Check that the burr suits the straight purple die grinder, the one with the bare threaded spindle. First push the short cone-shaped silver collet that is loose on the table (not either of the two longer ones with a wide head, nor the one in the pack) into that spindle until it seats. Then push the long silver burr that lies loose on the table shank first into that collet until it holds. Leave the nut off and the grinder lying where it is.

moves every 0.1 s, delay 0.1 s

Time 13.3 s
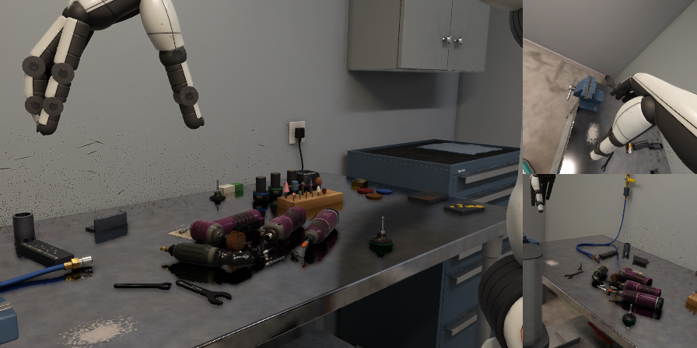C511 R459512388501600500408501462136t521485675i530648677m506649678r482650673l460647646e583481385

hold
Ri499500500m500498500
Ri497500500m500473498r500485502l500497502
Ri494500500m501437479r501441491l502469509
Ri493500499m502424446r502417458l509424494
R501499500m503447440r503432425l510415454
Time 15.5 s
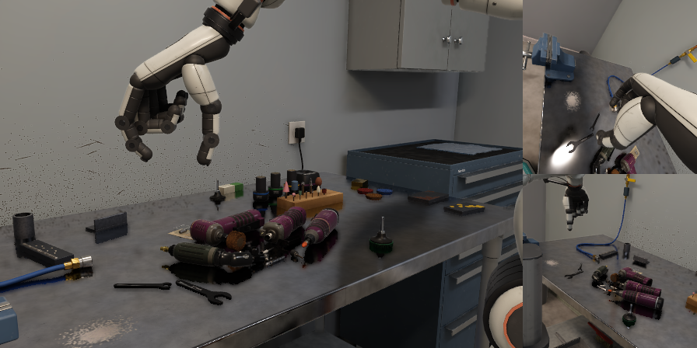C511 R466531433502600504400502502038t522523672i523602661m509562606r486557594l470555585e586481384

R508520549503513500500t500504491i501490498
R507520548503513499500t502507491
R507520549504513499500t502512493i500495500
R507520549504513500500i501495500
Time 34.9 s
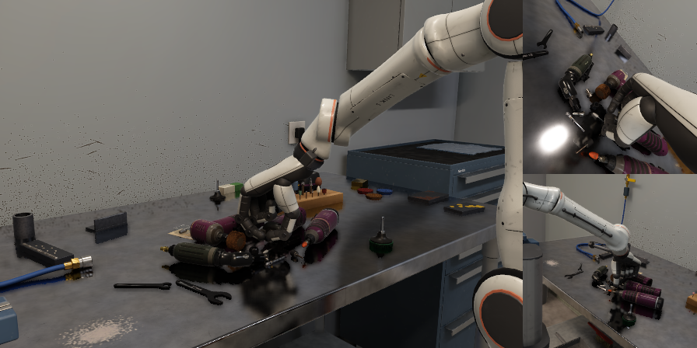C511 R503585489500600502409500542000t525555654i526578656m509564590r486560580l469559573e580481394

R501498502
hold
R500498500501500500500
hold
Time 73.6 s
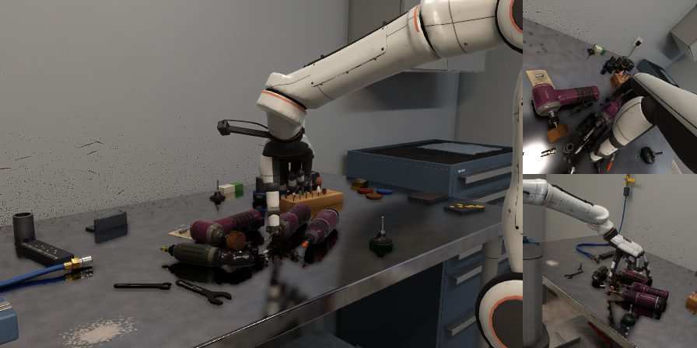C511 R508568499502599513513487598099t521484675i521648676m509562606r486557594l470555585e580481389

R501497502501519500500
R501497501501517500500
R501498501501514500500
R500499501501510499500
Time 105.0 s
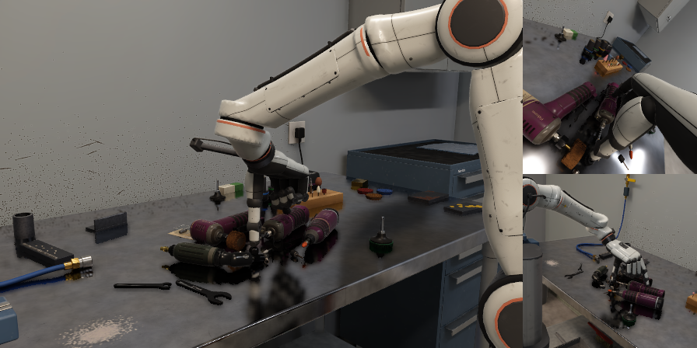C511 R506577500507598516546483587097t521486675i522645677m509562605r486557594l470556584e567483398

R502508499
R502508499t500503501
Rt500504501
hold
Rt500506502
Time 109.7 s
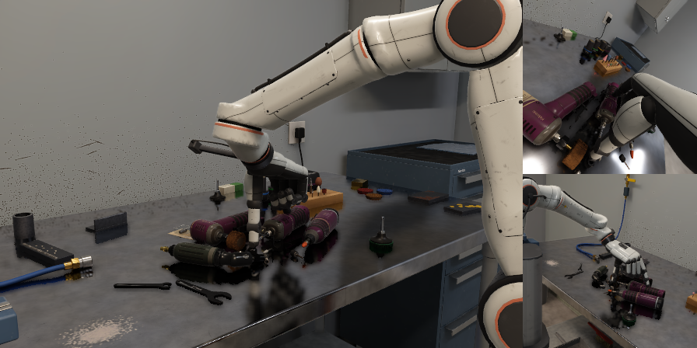C511 R506577500508598517546482587098t522485676i522648676m509562605r486557594l469555585e566484399

R501504499t500500499i501493502
R501503499i501492502
R501500499i501491503
R500495499t499498500i500489503
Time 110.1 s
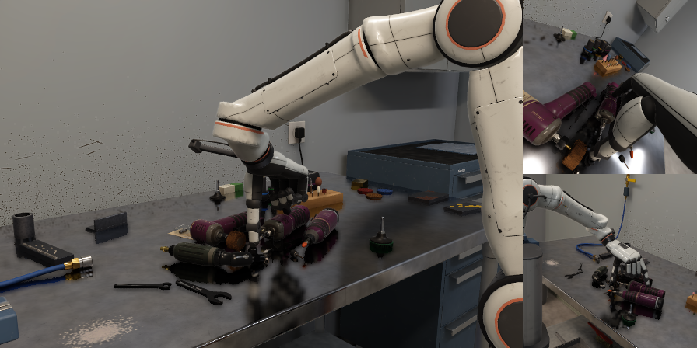C511 R506577500508598516546482587098t522486675i522647676m509562605r486557594l470555585e566484399

R499488498t500499501i500489503
R499481497i500491502
R498475495i500504499
R498472494i499511497
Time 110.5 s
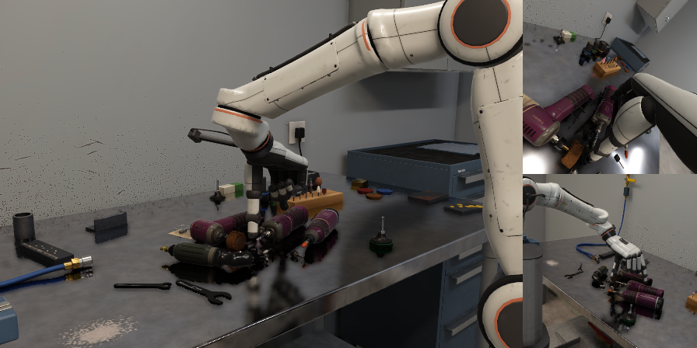C511 R505570499507599515547484587093t522485675i522636679m509562605r486557594l470555585e568483397

R498476495i499512497
R499482496
R499491497
hold
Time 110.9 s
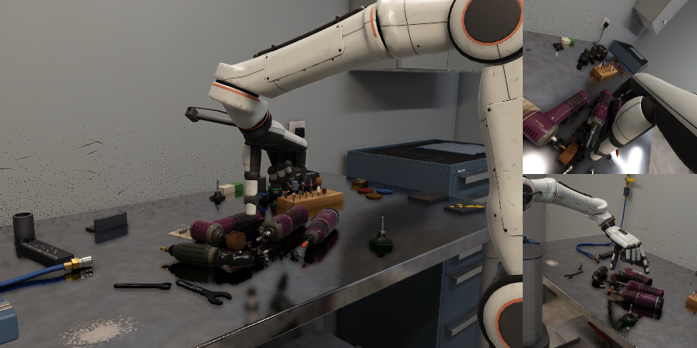C511 R504562497507599515547484587099t522485675i521648676m509562605r486557594l470555585e570483396

hold
hold
hold
hold
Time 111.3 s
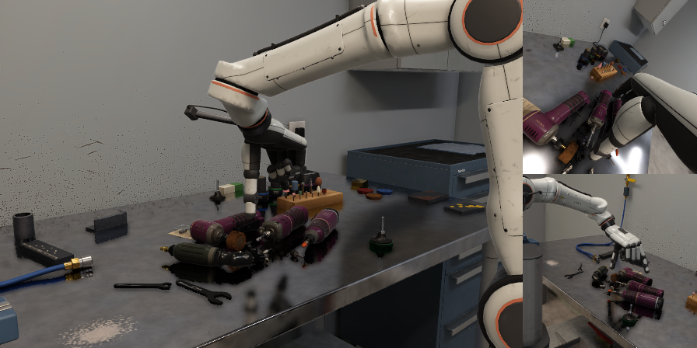C511 R504562497507599514547484587099t522485675i521648676m509562605r486557594l470555585e570483396

hold
hold
hold
hold
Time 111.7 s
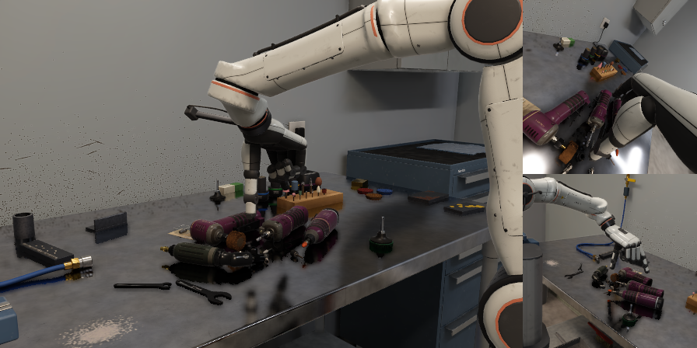C511 R504562497507599514547484587099t522485675i521648676m509562605r486557594l470555585e570483396

done
